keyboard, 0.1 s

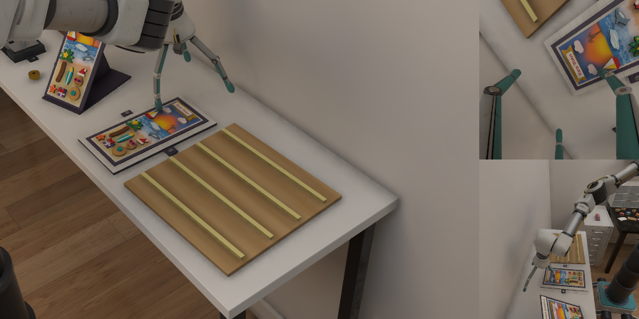R -109 880 1307, 18 97 14, -92 11 36, 175, tips 0 -96 200, 84 49 199, -83 48 200. Base. Camera 925, 0 65 76, 100 0 0

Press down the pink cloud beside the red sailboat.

> w1
